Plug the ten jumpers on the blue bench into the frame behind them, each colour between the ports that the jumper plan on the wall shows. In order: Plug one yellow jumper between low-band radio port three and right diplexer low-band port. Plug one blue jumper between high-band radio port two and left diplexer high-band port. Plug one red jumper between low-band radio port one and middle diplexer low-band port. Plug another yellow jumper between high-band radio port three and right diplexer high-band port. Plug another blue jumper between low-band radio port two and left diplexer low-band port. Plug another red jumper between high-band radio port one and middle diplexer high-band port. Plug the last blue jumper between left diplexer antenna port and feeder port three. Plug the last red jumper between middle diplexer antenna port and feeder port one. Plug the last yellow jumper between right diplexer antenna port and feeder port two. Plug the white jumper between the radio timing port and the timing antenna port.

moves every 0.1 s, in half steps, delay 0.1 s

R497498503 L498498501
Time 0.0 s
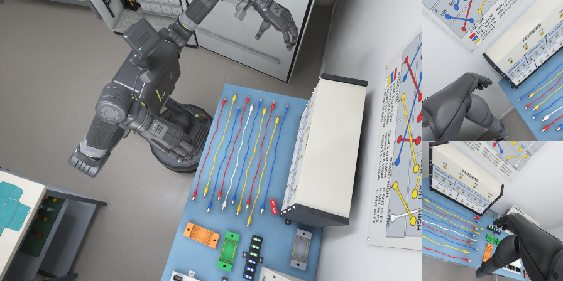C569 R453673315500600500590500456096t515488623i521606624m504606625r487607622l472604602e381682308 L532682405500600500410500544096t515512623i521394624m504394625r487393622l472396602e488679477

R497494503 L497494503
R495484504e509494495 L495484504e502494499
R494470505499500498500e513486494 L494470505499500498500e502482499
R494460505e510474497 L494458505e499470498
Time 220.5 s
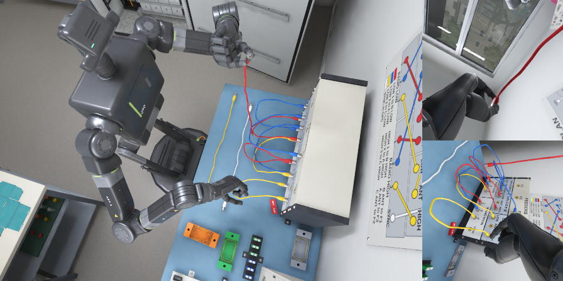C569 R499729280562564456558500582010t515529625i515564625m506544574r490540566l478539560e396736259 L505629349561458433574500568002t513465624i516441626m506455564r490457557l478458552e493715430

hold
L497498505
hold
hold
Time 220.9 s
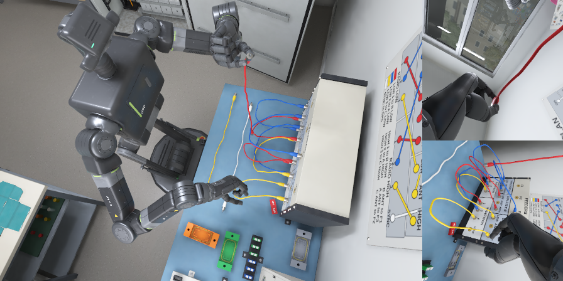C569 R499729281562564456558500582010t515529625i515564625m506544574r490540566l478539560e396736259 L505629349561458433574500568002t513465624i516441626m506455564r490457557l478458552e493715430

hold
R499500509505504503500t500497499i500504500
R498502515512508505500
R499504523521512506500t500498500
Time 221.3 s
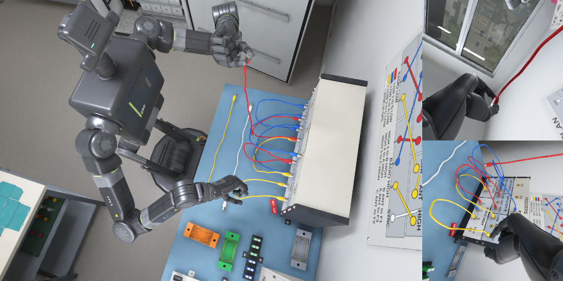C569 R499729281561566456559499580013t515527624i515566625m506544574r490540566l478539560e396736259 L505629349561458433574500568002t513465624i516441626m506455564r490457557l478458552e493715430

R499506530526516509500 L499498504
R500508534530518509500
R500508534530520509500
R500510534531520511500
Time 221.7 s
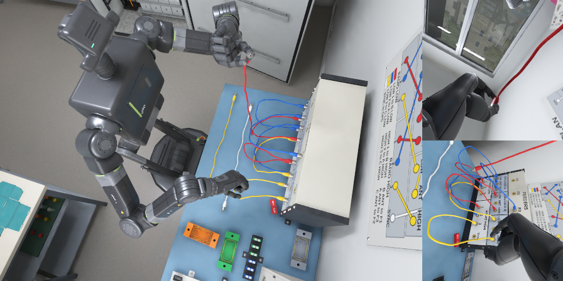C569 R499732288550579465570486570015t515526624i515568625m506544574r490540566l478539560e401741265 L505629349561458433574500568002t513465624i516441626m506455564r490457557l478458552e493715430

R498508534531520511500
R498510534531520511500
R498510532530520509500
R500510532530518509500
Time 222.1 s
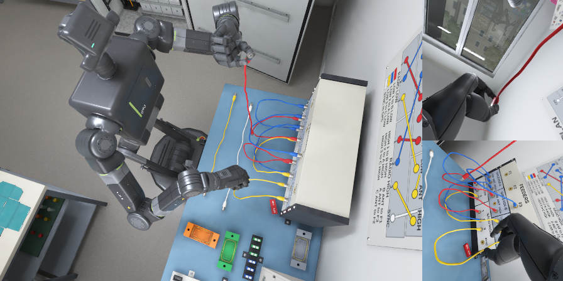C569 R499735295540588476580479557015t515526624i515568625m506544574r490540566l478539560e405744270 L505629349561458433574500568002t513465624i516441626m506455564r490457557l478458552e493715430

R500510532530518509500
R500510532531520511500
R497510530531520511500
R497510530531520511500e509524543
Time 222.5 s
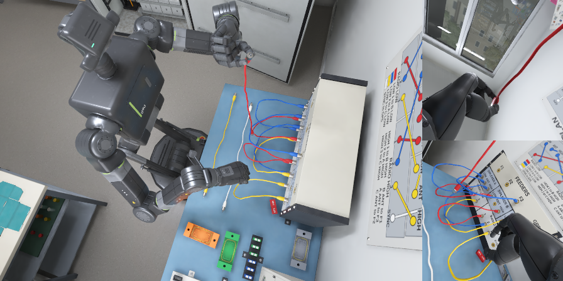C569 R499737302531595491588474540015t515526624i515568625m506544574r490540566l478539560e408748276 L505629349561458433574500568002t513465624i516441626m506455564r490457557l478458552e493715430

R498512532532520509500e508524544
R500512532530518509500e504522541
R499512530530518509500
R499512530531520511500
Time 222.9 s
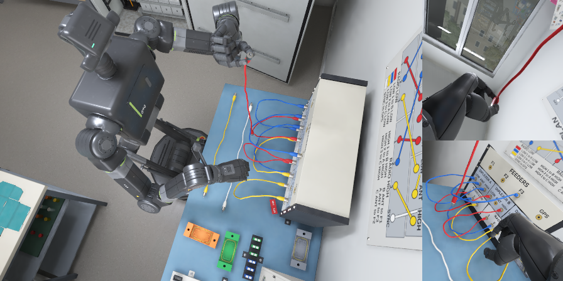C569 R498741310524596512595474519015t515526624i515568625m506544574r490540566l478539560e409754287 L505629349561458433574500568002t513465624i516441626m506455564r490457557l478458552e493715430

R497512530531520511500
R498512532531520511500 L496498501t503493498
R497512530530518509500e491512526
R497514530530518509500e487508511
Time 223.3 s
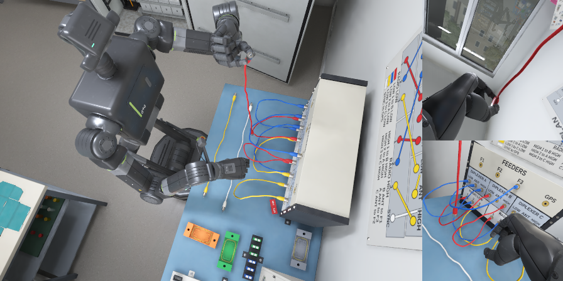C569 R498743316519594528598480501015t515526624i515568625m506544574r490540566l478539560e410757294 L505629349561458433574500568002t514465624i516441625m506455564r490457557l478458552e493715430

R497514530530520509500e484506503
R497514530530520509500e484506501
R497514530531520511500e482506502
R495514531531518511500e483506505
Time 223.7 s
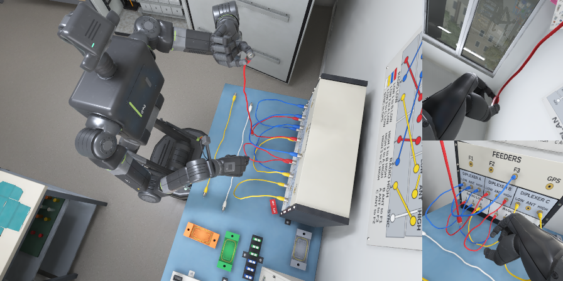C569 R498746323518587546598488484015t515526624i515568625m506544574r490540566l478539560e406758295 L505629349561458433574500568002t515465624i516441625m506455564r490457557l478458552e493716430

R496512528530518509500e485510517 Lt500493498
R496510522523514507500e486510517
R497506516516510505500e490506509
R497502509e494502502
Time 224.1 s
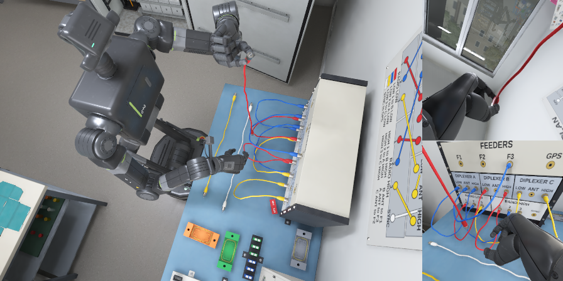C569 R498749328519578560596499471015t515526624i515568625m506544574r490540566l478539560e403760298 L505629350561458433574500568002t514465624i516441625m506455564r490457557l478458552e493716430

hold
hold
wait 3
R499498498
hold
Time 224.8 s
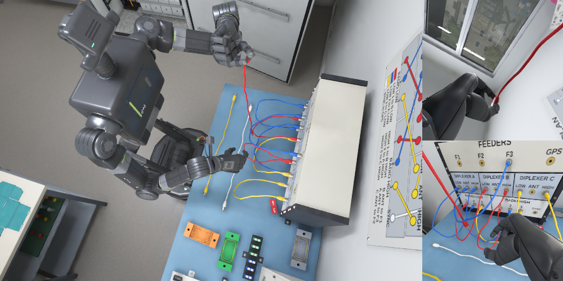C569 R498749329519577561596500470015t515526624i515568625m506544574r490540566l478539560e403760298 L505629350561458433574500568002t514465624i516441625m506455564r490457557l478458552e493715430

hold
hold
R496496501 L500492500
R496492501 L502486499
R496488501 L502478499
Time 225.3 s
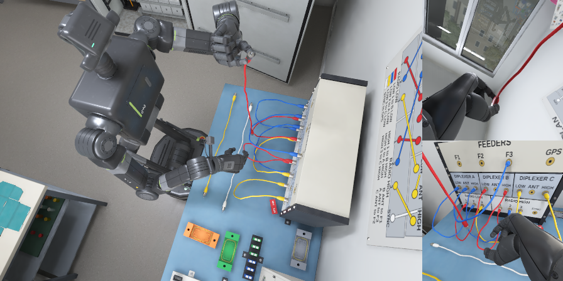C569 R497749329519577561595500470015t515526624i515568625m506544574r490540566l478539560e403760298 L505627349561458433574500568002t514465624i516441625m506455564r490457557l478458552e494714430

R496486501 L504476501
R496484501 L506474500
R496484501 L506474500
R496484501 L506474500
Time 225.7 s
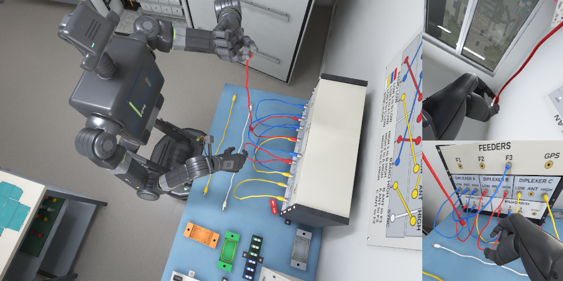C569 R497746329519577561595500470015t515526624i515568625m506544574r490540566l478539560e404760297 L507623349561458433574500568002t514465624i516441625m506455564r490457557l478458552e495711429

R496484501 L506474500
R496484501 L506474498
R496486501 L506474498
R496486501 L506474500
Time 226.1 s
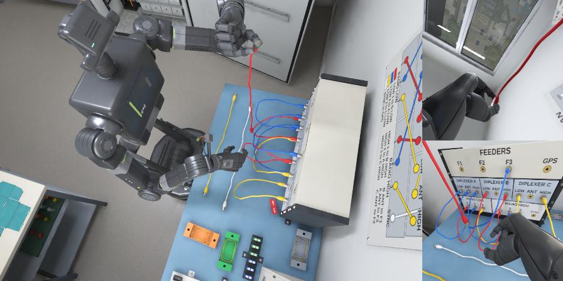C569 R497744329519577561595500470015t515526624i515568625m506544574r490540566l478539560e406759297 L509618349561458433574500568002t514465624i516441625m506455564r490457557l478458552e496706428

R496484501 L504474501
R496484501 L504476501
R494484500 L502476499
R494484500 L496482501
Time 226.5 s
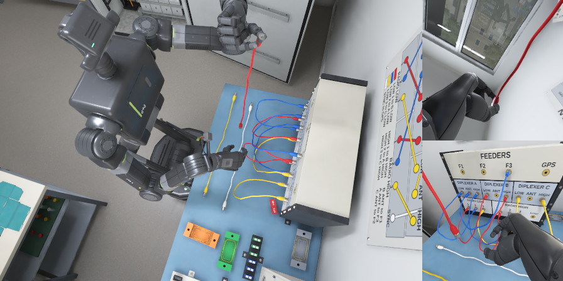C569 R496741330519577561596500470015t515526624i515568625m506544574r490540566l478539560e407758297 L511614349562458433574500568002t514465624i516441625m506455564r490457557l478458552e498702427

R496486501 L488490502
R496486501 L486496502
R496486501 L484496503t499493499
R496484501e507494489 L484494503
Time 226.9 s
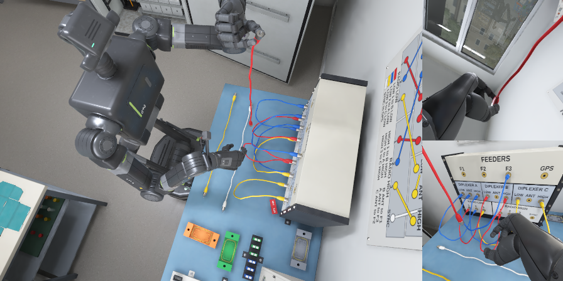C569 R496738330519577561595500470015t515526624i515568625m506544574r490540566l478539560e409758296 L509612349561458433574500568002t513465624i516441625m506455564r490457557l478458552e498700427

R496484501e505492482 L484494503
R496484501e505490477 L484496503
R496484501e506490479 L482496504
R496484499e506494486 L482496504t502493498
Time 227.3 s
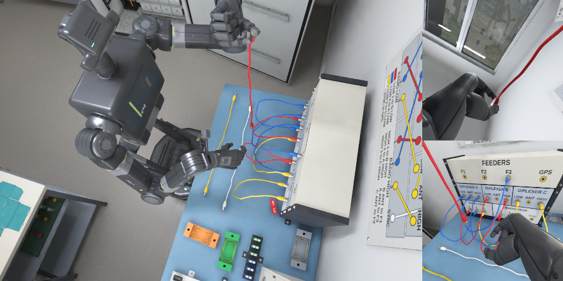C569 R496735330519577561596500470015t515526624i515568625m506544574r490540566l478539560e410756293 L506611350561458433574500568002t512465625i516441625m506455564r490457557l478458552e498699427

R494486502e506496494 L484496503
R494486502e508498498 L484496503
R496486501e508496498 L484496503
R496486501e508496498 L484496503
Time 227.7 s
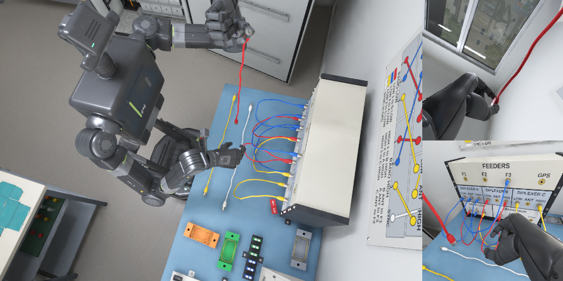C569 R495733330519577561595500470015t515526624i515568625m506544574r490540566l478539560e412755291 L504611350561458433574500568002t513465625i516441625m506455564r490457557l478458552e498699427

R496488501 L488496502
L492496501
hold
hold
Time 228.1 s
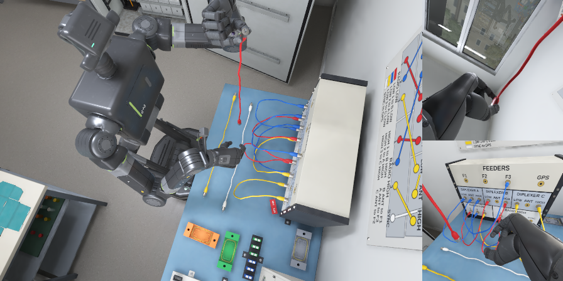C569 R495731330519577561595500470015t515526624i515568625m506544574r490540566l478539560e413754291 L502611350561458433574500568002t513465625i516441625m506455564r490457557l478458552e498698427

L496498501
hold
hold
hold
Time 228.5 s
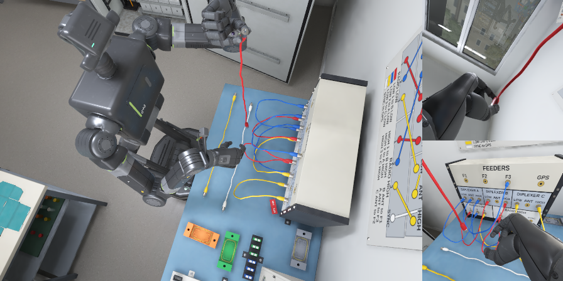C569 R495731330519577561596500470015t515526624i515568625m506544574r490540566l478539560e413754291 L502611350561458433574500568002t513465625i516441625m506455564r490457557l478458552e498698427

L496498499
hold
hold
hold
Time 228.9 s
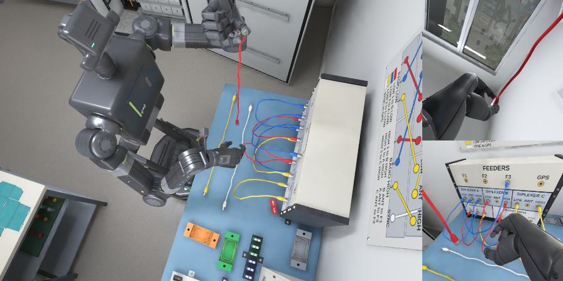C569 R495731330519577561596500470015t515526624i515568625m506544574r490540566l478539560e413754291 L502611350561458433574500568002t513465625i516441625m506455564r490457557l478458552e498698427

hold
hold
hold
hold
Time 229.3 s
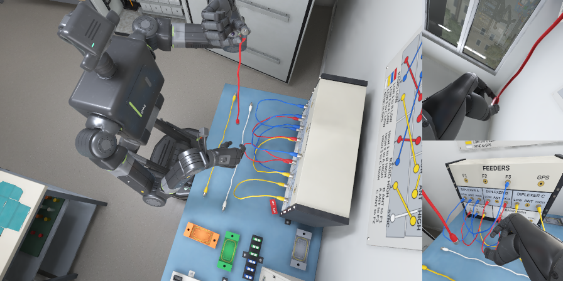C569 R495731330519577561596500470015t515526624i515568625m506544574r490540566l478539560e413754291 L502611350561458433574500568002t513465625i516441625m506455564r490457557l478458552e498698427

hold
hold
hold
hold
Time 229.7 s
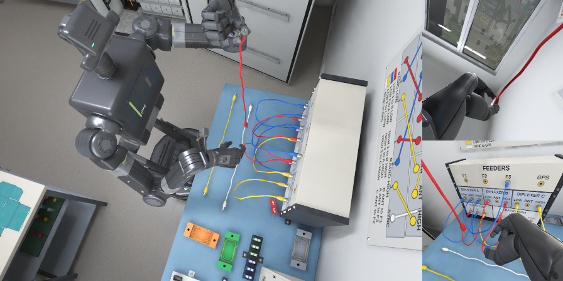C569 R495731330519577561596500470015t515526624i515568625m506544574r490540566l478539560e413754291 L502611350561458433574500568002t513465625i516441625m506455564r490457557l478458552e498698427

hold
hold
hold
hold
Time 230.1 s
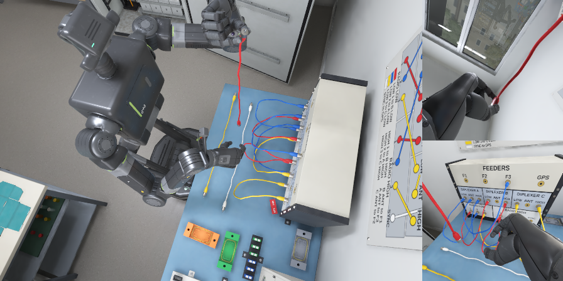C569 R495731330519577561596500470015t515526624i515568625m506544574r490540566l478539560e413754291 L502611350561458433574500568002t513465625i516441625m506455564r490457557l478458552e498698427

hold
hold
hold
hold
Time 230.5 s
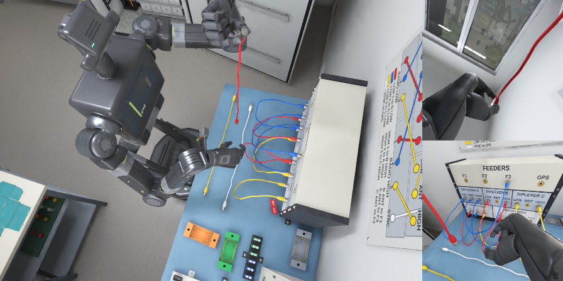C569 R495731330519577561596500470015t515526624i515568625m506544574r490540566l478539560e413754291 L502611350561458433574500568002t513465625i516441625m506455564r490457557l478458552e498698427

hold
hold
Lt502492497i501506498
hold
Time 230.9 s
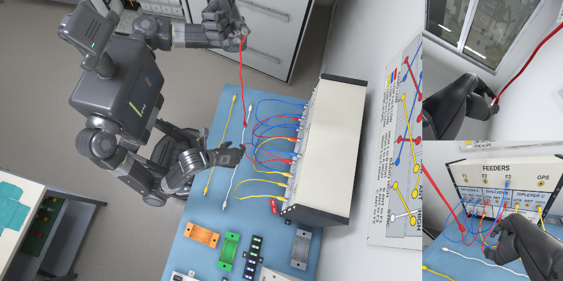C569 R495731330519577561596500470015t515526624i515568625m506544574r490540566l478539560e413754291 L502611350561458433574500568002t513465625i516441625m506455564r490457557l478458552e498698427

hold
hold
hold
hold
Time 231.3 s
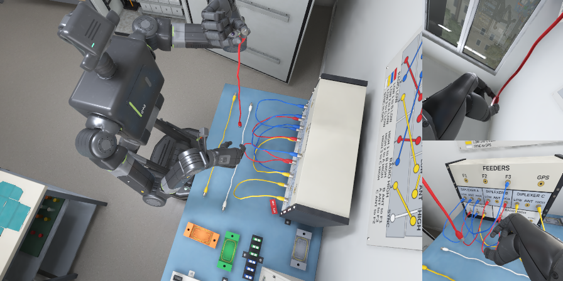C569 R495731330519577561596500470015t515526624i515568625m506544574r490540566l478539560e413754291 L502611350561458433574500568002t514465624i516440626m506455564r490457557l478458552e498698427

hold
hold
hold
hold
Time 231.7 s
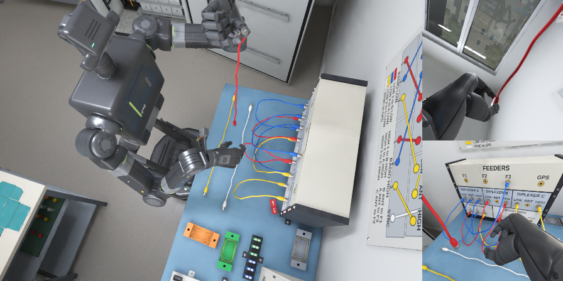C569 R495731330519577561596500470015t515526624i515568625m506544574r490540566l478539560e413754291 L502611350561458433574500568002t514465624i516440626m506455564r490457557l478458552e498698427

hold
hold
hold
hold
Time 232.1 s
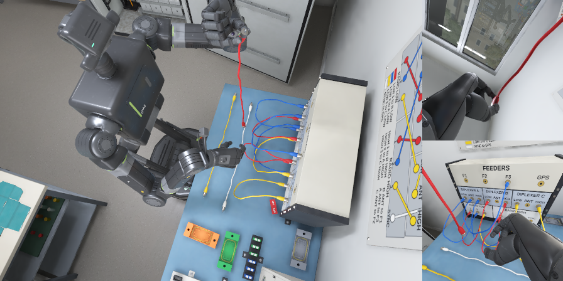C569 R495731330519577561596500470015t515526624i515568625m506544574r490540566l478539560e413754291 L502611350561458433574500568002t514465624i516440626m506455564r490457557l478458552e498698427

hold
hold
hold
hold
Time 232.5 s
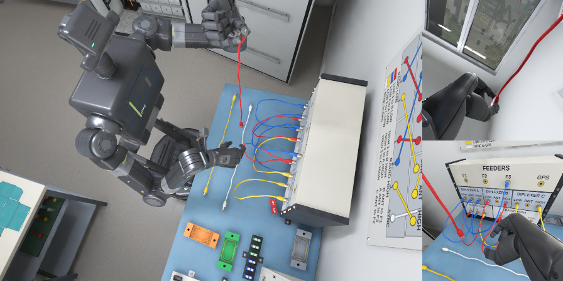C569 R495731330519577561596500470015t515526624i515568625m506544574r490540566l478539560e413754291 L502611350561458433574500568002t514465624i516440626m506455564r490457557l478458552e498698427

hold
hold
hold
hold
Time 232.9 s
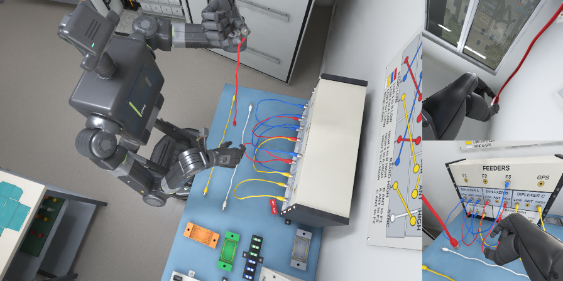C569 R495731330519577561596500470015t515526624i515568625m506544574r490540566l478539560e413754291 L502611350561458433574500568002t514465624i516440626m506455564r490457557l478458552e498698427

hold
Lt501494499i501508498
hold
hold
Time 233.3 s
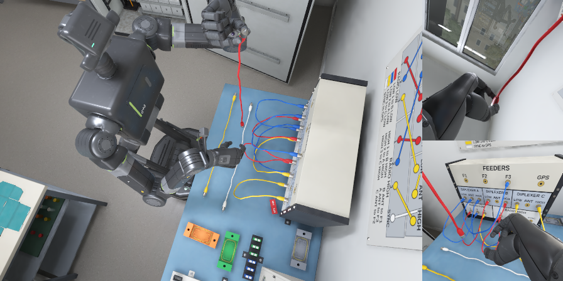C569 R495731330519577561596500470015t515526624i515568625m506544574r490540566l478539560e413754291 L502611350561458433574500568002t514465624i516441626m506455564r490457557l478458552e498698427

hold
hold
hold
hold
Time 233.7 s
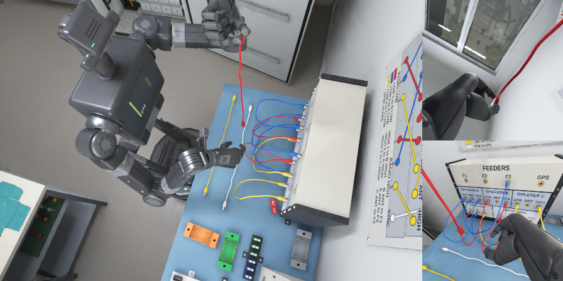C569 R495731330519577561596500470015t515526624i515568625m506544574r490540566l478539560e413754291 L502611350561458433574500568002t514465625i516441626m506455564r490457557l478458552e498698427

hold
hold
hold
hold
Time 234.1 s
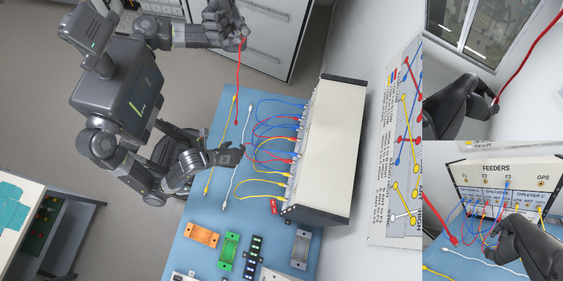C569 R495731330519577561596500470015t515526624i515568625m506544574r490540566l478539560e413754291 L502611350561458433574500568002t514465625i516441626m506455564r490457557l478458552e498698427

hold
hold
hold
hold
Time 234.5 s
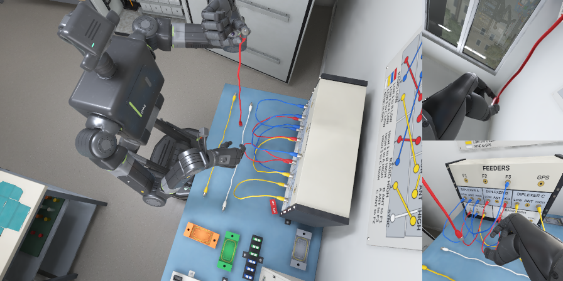C569 R495731330519577561596500470015t515526624i515568625m506544574r490540566l478539560e413754291 L502611350561458433574500568002t514465625i516441626m506455564r490457557l478458552e498698427

hold
hold
hold
hold
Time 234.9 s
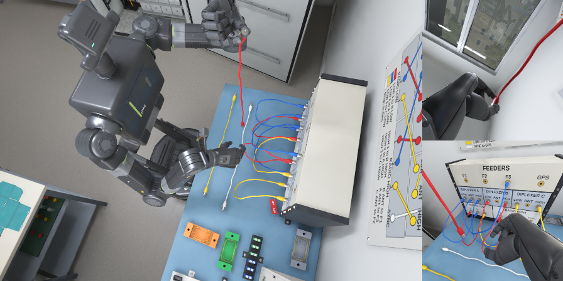C569 R495731330519577561596500470015t515526624i515568625m506544574r490540566l478539560e413754291 L502611350561458433574500568002t514465625i516441626m506455564r490457557l478458552e498698427

hold
hold
hold
hold
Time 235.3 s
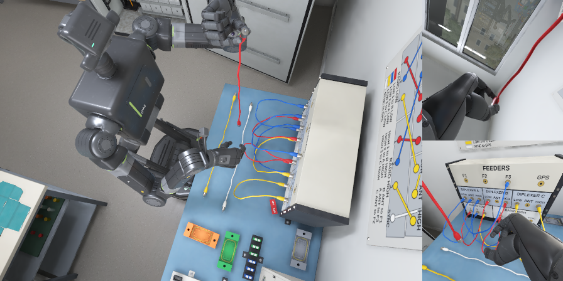C569 R495731330519577561596500470015t515526624i515568625m506544574r490540566l478539560e413754291 L502611350561458433574500568002t514465625i516441626m506455564r490457557l478458552e498698427

hold
hold
Lt501492498i501506498
hold
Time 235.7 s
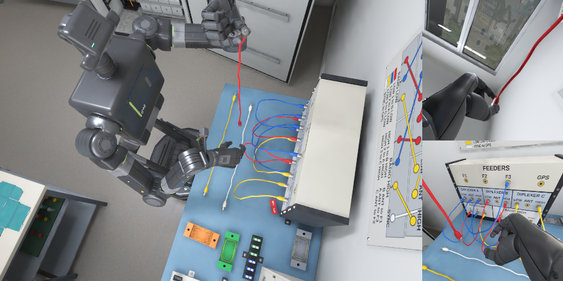C569 R495731330519577561596500470015t515526624i515568625m506544574r490540566l478539560e413754291 L502611350561458433574500568002t514465625i516441626m506455564r490457557l478458552e498698427

hold
hold
hold
hold
hold
